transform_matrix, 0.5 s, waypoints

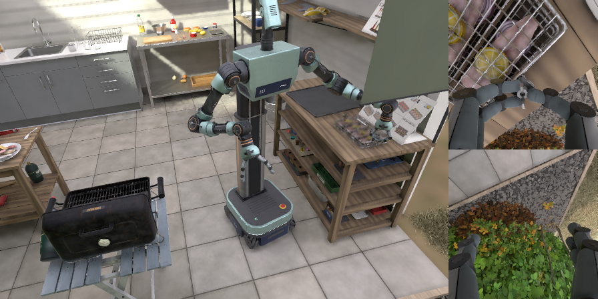R 429 -298 961, 57 0 -82, 46 83 32, 126, tips 0 -75 146, 12 74 147, -12 74 147. L 438 571 846, -1 0 -100, 88 48 -1, 5, tips 0 13 130, 12 -10 130, -12 -8 131. Base. Camera 1306 -874 1870, -74 34 -58, 46 89 -6
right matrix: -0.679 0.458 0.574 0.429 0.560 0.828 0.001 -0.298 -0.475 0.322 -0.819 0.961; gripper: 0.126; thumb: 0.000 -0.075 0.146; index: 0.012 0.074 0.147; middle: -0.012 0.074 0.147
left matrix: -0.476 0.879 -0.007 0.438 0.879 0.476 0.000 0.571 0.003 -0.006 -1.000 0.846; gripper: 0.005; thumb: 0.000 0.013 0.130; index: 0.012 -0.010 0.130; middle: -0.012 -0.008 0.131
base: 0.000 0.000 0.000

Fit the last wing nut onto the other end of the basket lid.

right matrix: -0.681 0.457 0.571 0.429 0.559 0.829 0.002 -0.298 -0.473 0.321 -0.821 0.962
left matrix: -0.577 0.817 -0.001 0.438 0.817 0.577 -0.001 0.571 0.000 -0.001 -1.000 0.846; gripper: 0.010; thumb: 0.000 0.016 0.130; index: 0.012 -0.014 0.131; middle: -0.012 -0.011 0.131
